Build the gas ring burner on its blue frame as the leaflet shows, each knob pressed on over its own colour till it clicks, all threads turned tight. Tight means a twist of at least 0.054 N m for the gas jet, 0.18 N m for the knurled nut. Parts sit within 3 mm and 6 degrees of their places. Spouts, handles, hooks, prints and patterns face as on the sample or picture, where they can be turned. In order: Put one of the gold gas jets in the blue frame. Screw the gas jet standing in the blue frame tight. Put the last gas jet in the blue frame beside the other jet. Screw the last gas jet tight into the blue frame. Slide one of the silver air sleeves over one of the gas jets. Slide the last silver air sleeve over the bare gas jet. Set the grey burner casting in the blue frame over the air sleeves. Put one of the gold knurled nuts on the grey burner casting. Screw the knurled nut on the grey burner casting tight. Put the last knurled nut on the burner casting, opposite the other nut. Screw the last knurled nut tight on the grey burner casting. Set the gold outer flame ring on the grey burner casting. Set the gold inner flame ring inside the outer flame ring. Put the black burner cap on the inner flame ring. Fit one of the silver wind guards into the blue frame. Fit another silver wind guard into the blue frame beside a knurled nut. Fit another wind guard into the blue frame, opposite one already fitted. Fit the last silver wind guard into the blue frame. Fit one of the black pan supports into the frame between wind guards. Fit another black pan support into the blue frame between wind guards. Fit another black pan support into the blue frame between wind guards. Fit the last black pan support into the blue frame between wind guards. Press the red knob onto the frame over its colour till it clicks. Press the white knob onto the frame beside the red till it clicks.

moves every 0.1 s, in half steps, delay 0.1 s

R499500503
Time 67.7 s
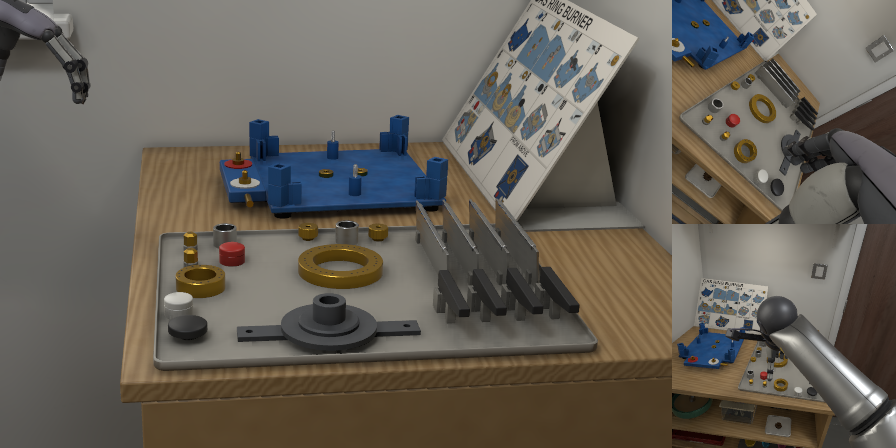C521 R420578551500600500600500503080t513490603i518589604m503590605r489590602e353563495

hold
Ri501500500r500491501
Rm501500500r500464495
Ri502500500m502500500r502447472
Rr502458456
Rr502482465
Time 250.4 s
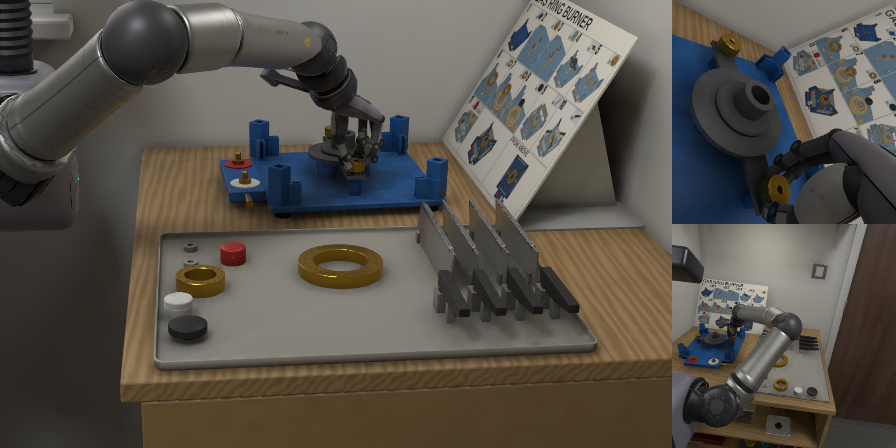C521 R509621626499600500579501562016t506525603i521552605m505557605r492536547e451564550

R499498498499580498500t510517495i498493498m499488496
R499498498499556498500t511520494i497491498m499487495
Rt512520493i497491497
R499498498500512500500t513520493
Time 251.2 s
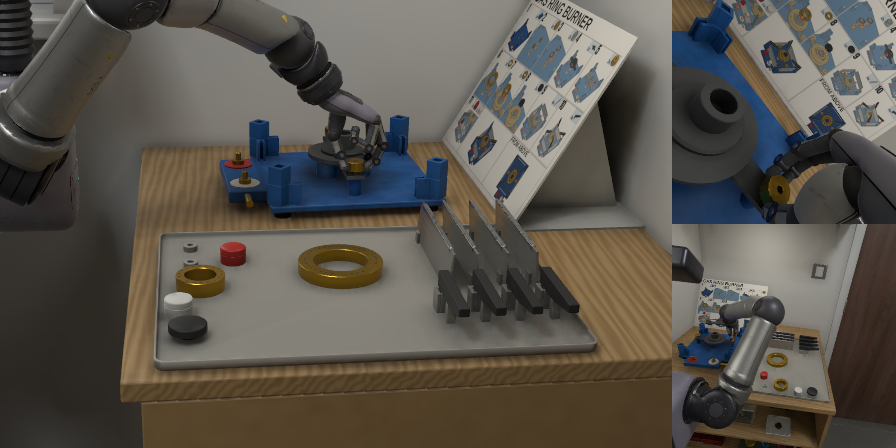C521 R509621627500600500597500523017t506525603i521552605m505557606r492536547e444552563

R498498496500498500500t499500500i500499500m500499500
R498498496501478502500t499499500i500501500m500502500
R498498496501448502500t500498500i500503500m500503500
R499500498501416502500t501496500i499504500m500503500e538570416
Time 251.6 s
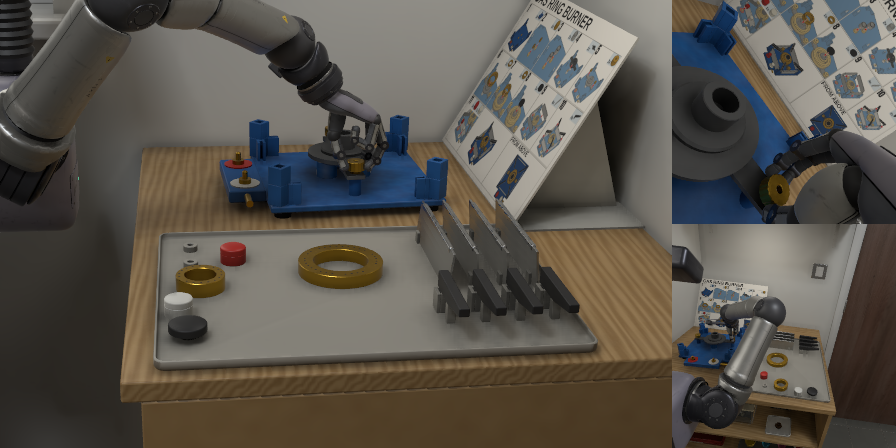C521 R509621626500600500594500533021t505524603i522555606m505560606r492536547e445554560

R501500497500392500500t502493500i500508499m500506499r500499502
R502500499500382500500t504494500i499507499m500503499r500499504
R502498499502386499500t505496501i499504500m500500499r500499504
R502498499502406499500t505499501m500498500r500499505
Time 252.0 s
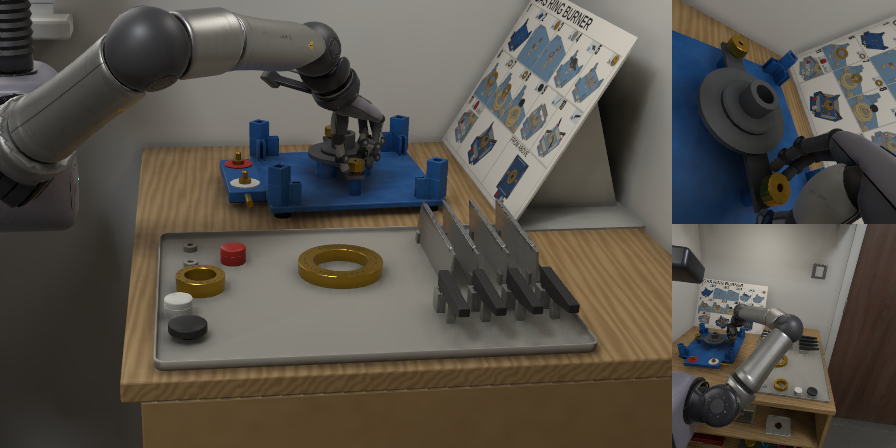C521 R510621626499600499557501582033t509517604i521562605m505563605r492535550e454570547

R500498500502442499500r500499504
R498498501502472499500i499499500r500499503
Rt501500500r500500502
hold
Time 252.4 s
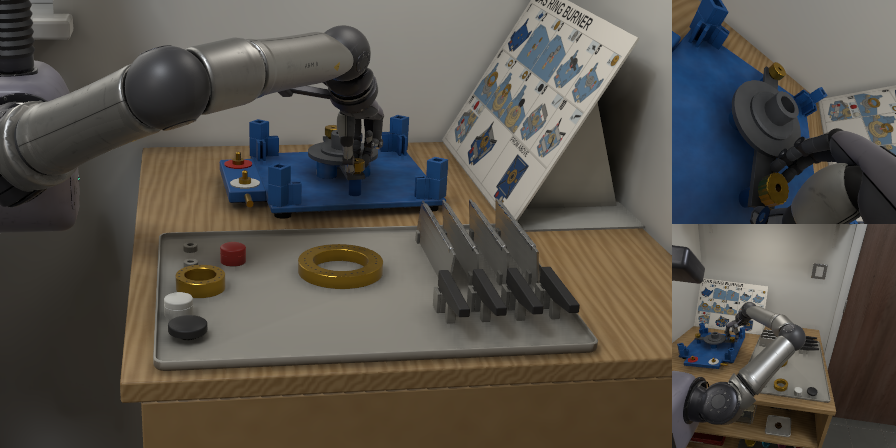C521 R510621626500600500534500594032t512517605i520562605m505562605r492534555e457576546

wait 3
R499498503499498498500t500505500i500495500m500495500
R501498502497496499500
R501498502497494499500t500505500i500495500m500495500
Rt500504500i500495500m500495500
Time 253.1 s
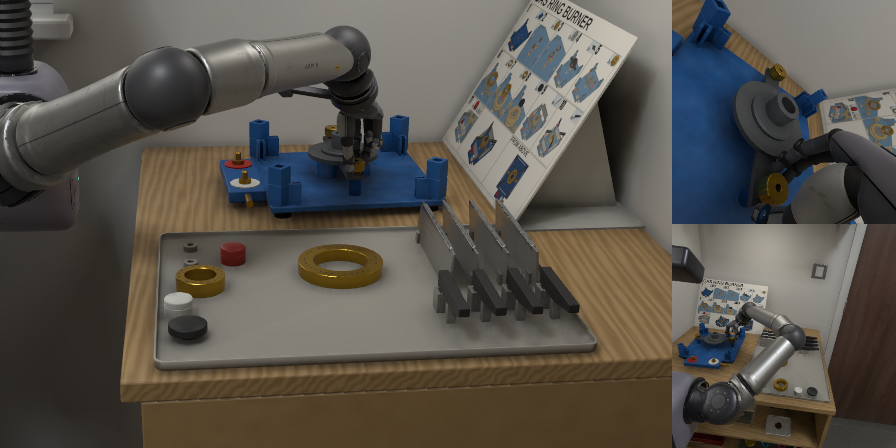C521 R510621626500600500533500595024t512521604i520558605m505558605r492534555e457576547

R498500501500494500500t500504500i500499500m500497500
R498500501500494500500t500501500i500499500m500499500
R498500501500494500500t502519494i499490497m500491496r500500499
R498498501500498500500t504534484i497481493m499483492r500500497
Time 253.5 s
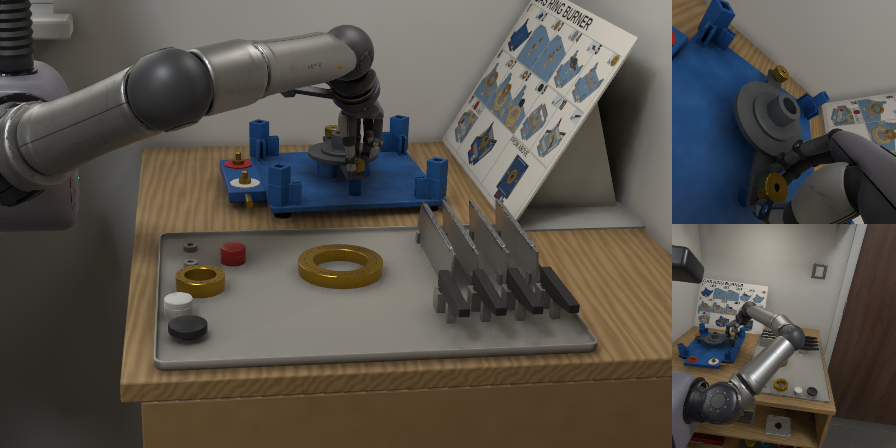C521 R510621626500600499530501596021t513523605i520557606m505556606r492534555e457576547

R498498501500516500500t503529487i498483494m499485493e493496494
R496498502499538498500m499485493r500500498
R496498502499560498500m500485494r500500498
R497498503500572500500t504526489m500486494r500500498
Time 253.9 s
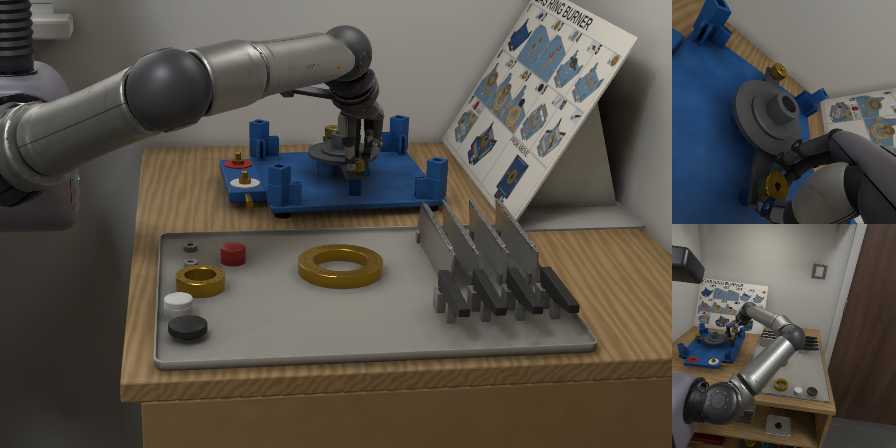C521 R510621625500600499536501593017t512526604i521555605m504555605r492534552e457575546

R499498503500580500500t505524490i496486495r500500498e463430525
R499498503500582500500t508524491i496487496r500500498
R500498500500584500500t510523491i496489496m499487495r500500498
R500498500500584500500t513520493i497491497m499488495r500501498e463426566
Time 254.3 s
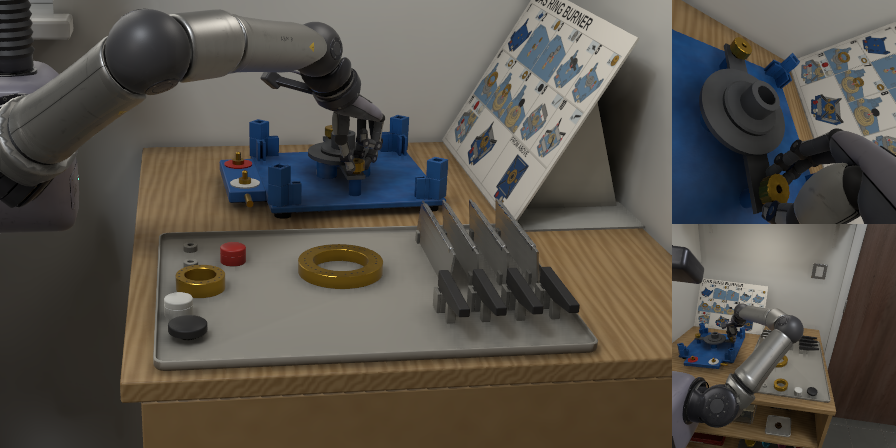C521 R509621626500600499576501566016t504526603i521552605m505556605r492534550e449561552

R501498497500580500500t516518494i497493497m500489496
R498496501499568498500t516515495i498491497r500501499
R496496502499546498500t517515496m500492497r500501499
Rt515515495i498488496
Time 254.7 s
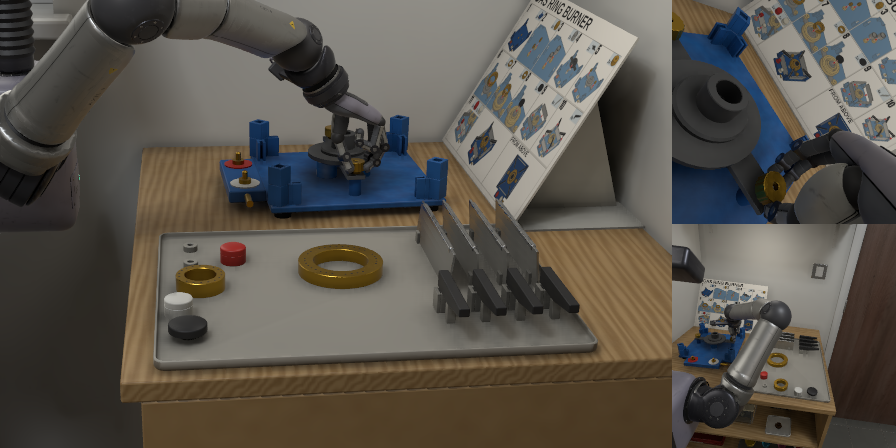C521 R510621625500600499596501528013t506527603i521555605m506551604r492535548e445552562

R492496508500510500500t515516495i497487496
hold
hold
R493496509t515514496
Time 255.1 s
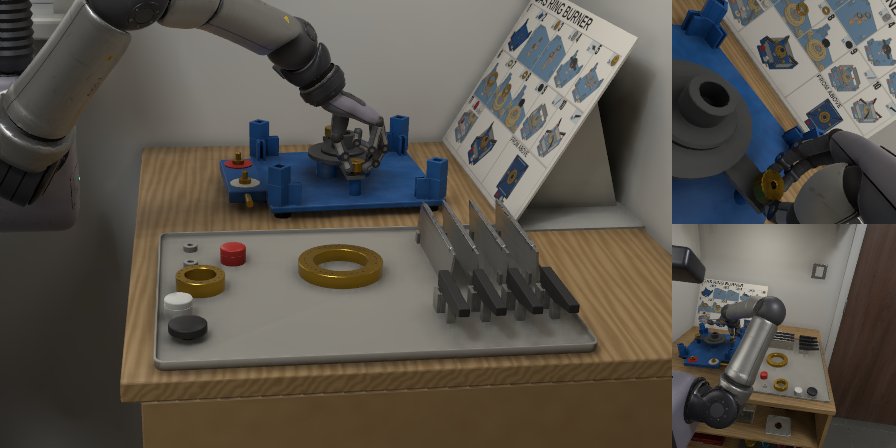C521 R510621625500600499598500521012t506528603i521555605m505551604r492536547e444552563

R492496512500498500500t507507498i499493498m500499499
R493496514500496500500t499500500i501500500m500502501
R492496512501476502500t499498500i501501500m500503501
R494498511501446502500t500497500i500502500m500504501
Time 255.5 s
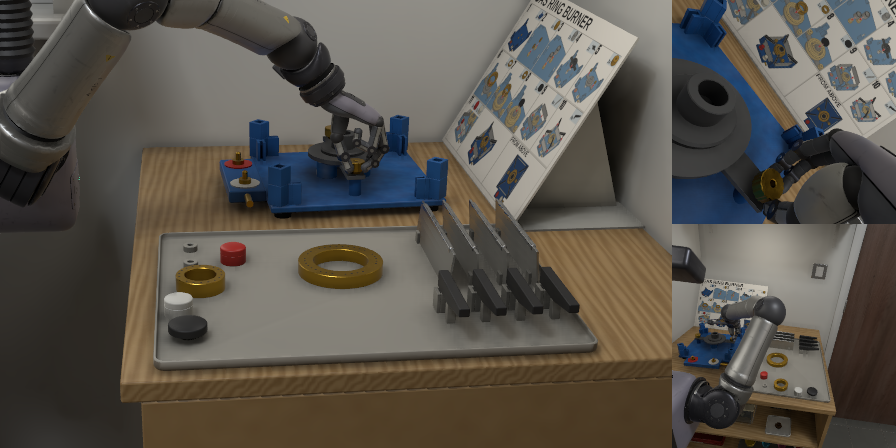C521 R510621625500600499598500522014t505527603i521557606m505551604r492536547e444552563

R495498509501412502500t501496500i500503500m501505500e538570416
R498500505500390500500t503492501i500506500m501507500r500499502e551600406
R498498501500380500500t506492501i499504500m501506500r500499504
R501498497502384499500t506494501m500506501r500498505
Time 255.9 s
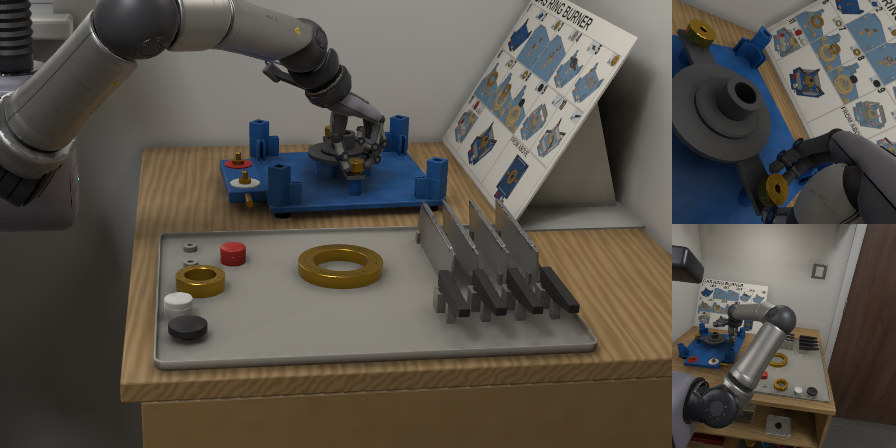C521 R510621626499600499581501558025t506522603i521561606m505558604r492536548e449560553

R502498499502404499500i499500500m500502501r500499505
R500498500502440499500t502500500r500499504
hold
hold
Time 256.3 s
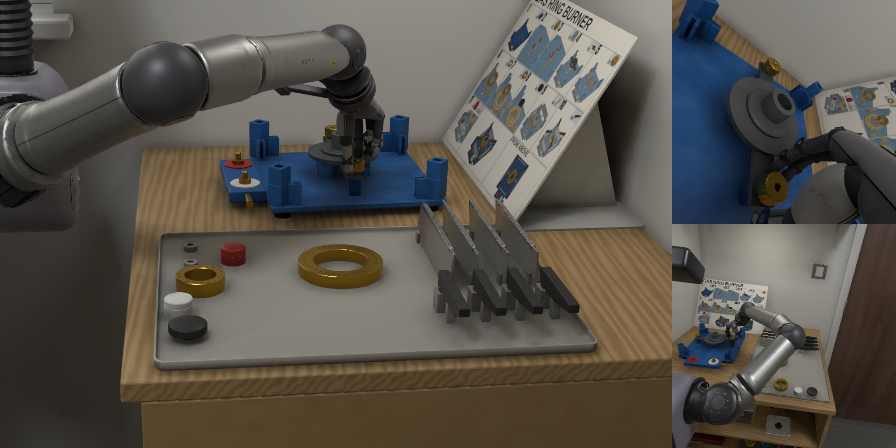C521 R510621626500600499537501593033t512516604i520563606m506563606r492534554e456575546

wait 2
R499500503
Ri500499500
R499500503
Rr500500501
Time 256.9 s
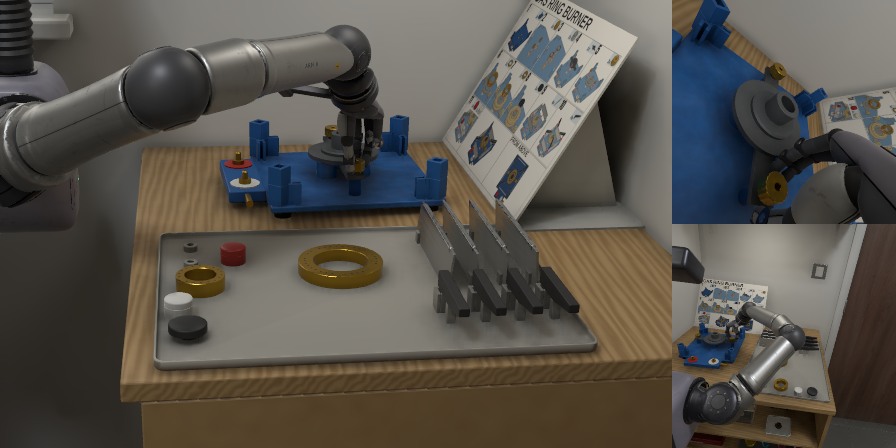C521 R510621625500600499534501594032t512517604i520562606m506562606r492533555e457576546

hold
R499500503
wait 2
R496498502500498500500t501507501i500494500m500494500
R496498502502496499500t501509501
R496498502502494499500t500504500i500493499m500494499
R498500501500494500500i500498499m500499499
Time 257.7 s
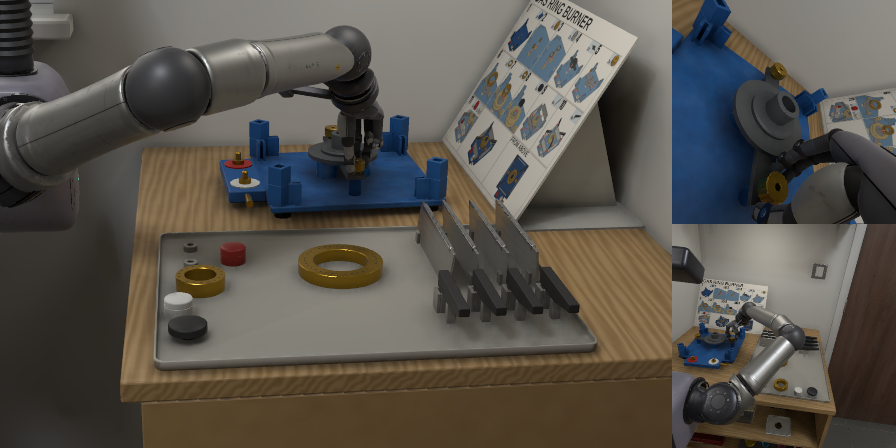C521 R510621626500600500532500595022t513523605i520557606m506558606r492533556e457576546

R498498501500494500500t501515495i499491497m499492497r500500498
R498498501500494500500t503530487i498484495m499486494
R498498501500494500500t506542475i497476490m499478489r500500497
R498498501500498500500t507543472i496475489m499477488
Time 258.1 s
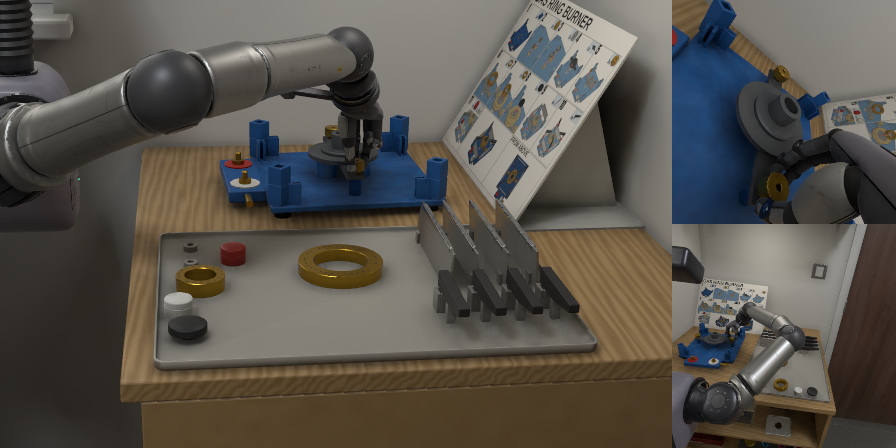C521 R510621626500600500529500596018t513525604i520555605m505556605r492533554e457577546

R498496501500516500500t506542473i498474488r500500498
R501496502500538500500t506540475i499475489m502480489r500500498
R497496503500560500500t504536479i496478491m500482491r500500498e474456500
R497498503499574498500t504531484i495483493m501485493r500500498
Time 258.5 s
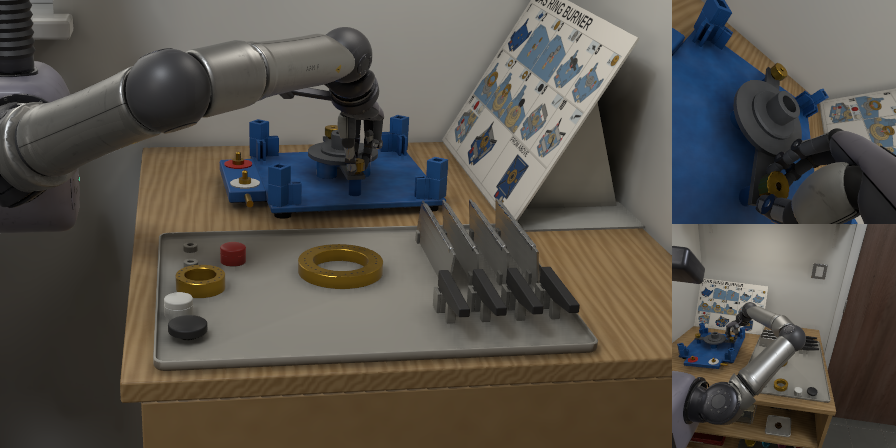C521 R510621625500600500536500593015t513526604i522554605m504555604r492534552e456575546

R497496503499580498500t504525489i495486495m502488495r500500498
R497496503500582500500t506521492i496489496m500490496r500500498e461422541
R498496501500584500500t509518494i497490497m499490497r500501498
R500496500500584500500t512516495i497492498m499490497
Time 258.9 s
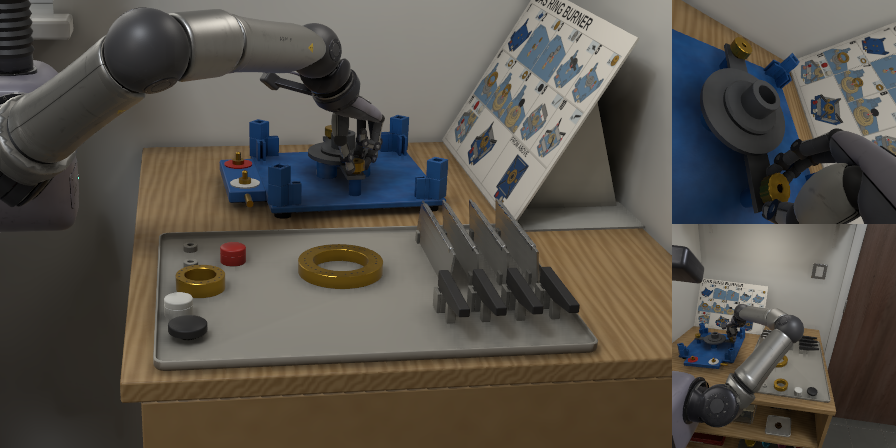C521 R509621626500600500576500566016t505526603i521553605m506557605r492534549e449561552

R499496498500578500500t514516496i497493498m499489496e465436571
R496496502500568500500t514515496i497491497r500501499
R496496502500546500500t515516495i497490496
R497498499499526498500
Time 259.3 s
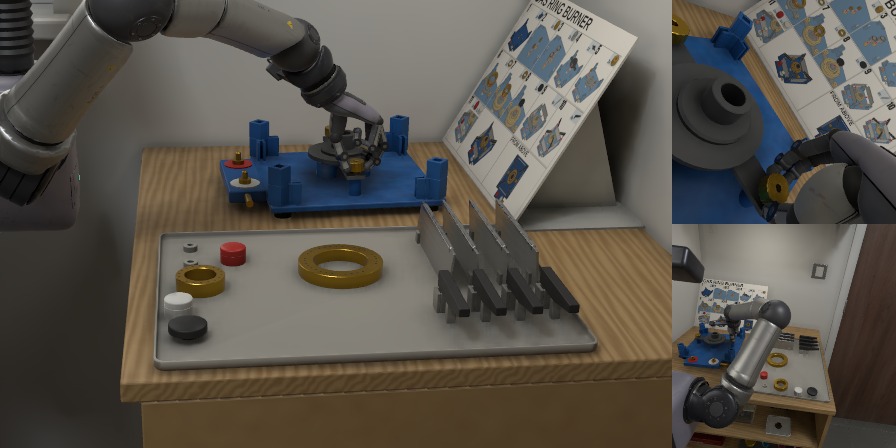C521 R510621626500600500596500529017t508525604i521554605m505557605r492535547e444552563

R499498498t513522492i497488496m500487495r499501500
R496498502500504500500t512526489i497484495m500487495
Rt511527488i497483494
Rt512527488
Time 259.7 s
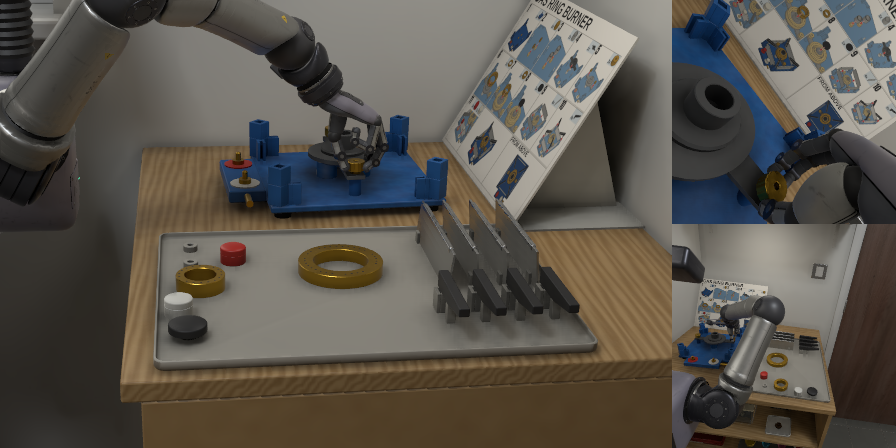C521 R510621625500600500598500522016t510526604i522555605m505554605r491536547e444551564

R497498503500500500500t506514496i497491498m500494498
R498498505500496500500t500499500i499500500m500499500
R497498503500478500500t500498500i500501500m500501500
R497500503501446502500t501497500i500503500m500502500
R496500502501414502500t501497500i500504500m500503500e539572414
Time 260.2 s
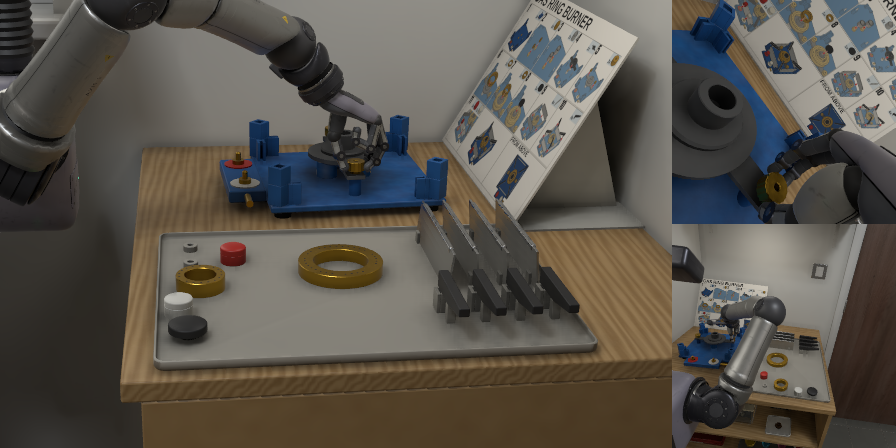C521 R510621626500600500594500533022t509523604i521557606m505557605r491536547e445553560

R498500501500390500500t502494500i499506499m500506499r500499502
R501498497499382498500i499504499m500505499r500499504
R503498497499386498500t502496501i499502500m500504500r500499504
R502498499501406497500m500500501r501499505
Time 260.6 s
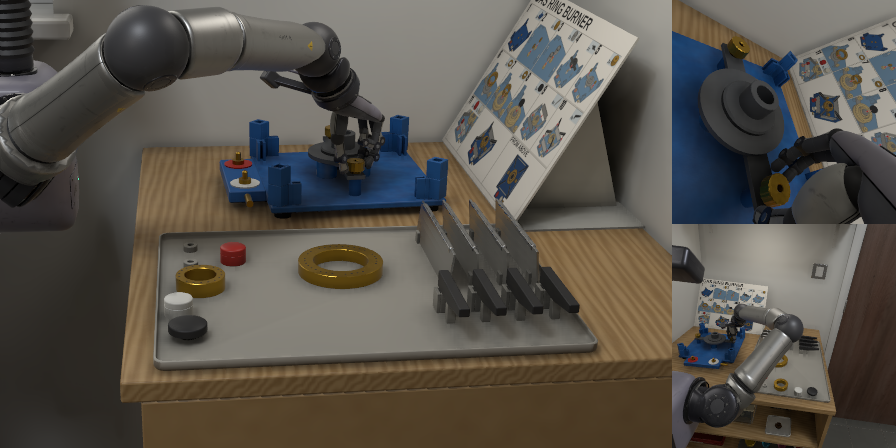C521 R510621626500600499557501583033t511517604i520563605m505563605r491535551e453569547

R500498500502440499500t502499500i500499500
Rt501500500m500499500r500499503
hold
Rr500500501
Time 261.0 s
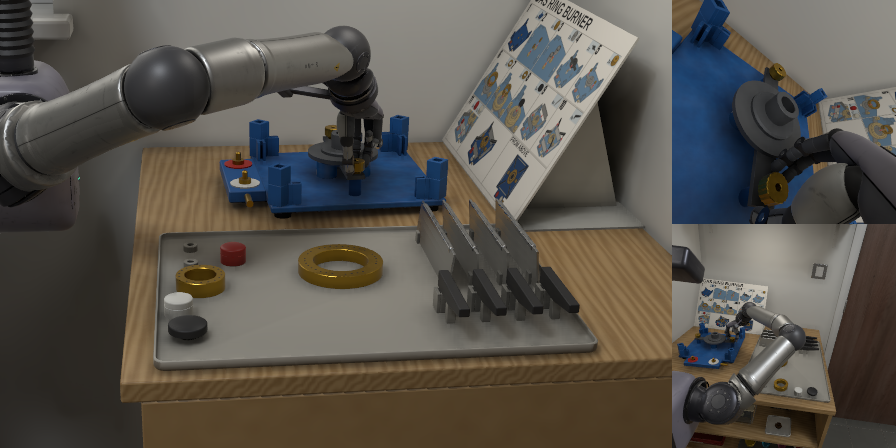C521 R510621625500600500533500594033t512517605i520562605m505562605r491534555e457575546

R499500503
Rt500503500i500497500m500497500
R499500503499498498500t500505500i500496500m500495500
R499500503497496499500t500505500i500496500m500495500
R499498503497494499500t500505500i500496500m500495500
R499498503498494501500t500505500i500496500m500497500
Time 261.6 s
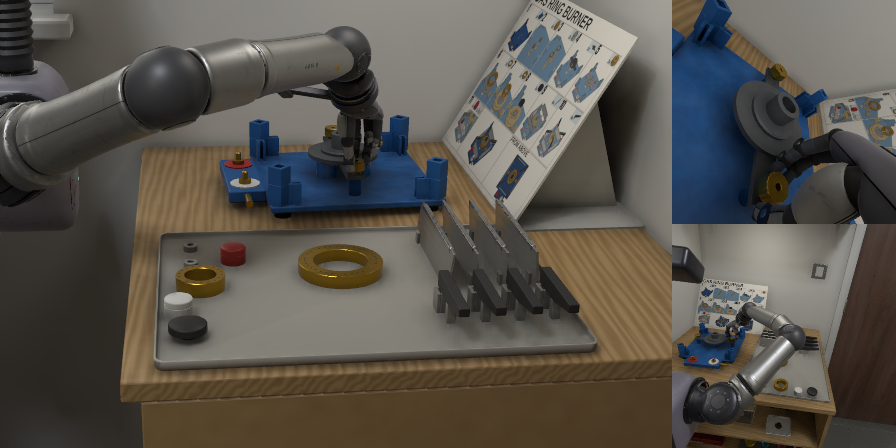C521 R510621625500600500532500595024t512521605i520558605m505558605r492534555e457575546

R496498502500494500500t500504500i499500500m500501500
R496498502500494500500t502516495i499492498m500492497r500500499
R498498501500494500500t504533484i498483494m499482492r500500498
Rt506540475i497477490m499477488r500500497
